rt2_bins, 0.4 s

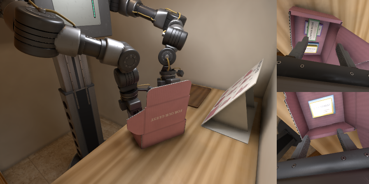R 494 -21 92, 3 9 -100, 93 -36 0, 69. L 568 126 133, 22 -15 -96, 91 -33 26, 70. Base. Camera 887 -366 488, -65 62 -45, 70 71 -3

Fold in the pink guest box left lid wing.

0 128 128 128 128 128 128 94 94 164 128 119 149 126 92 128 128 128
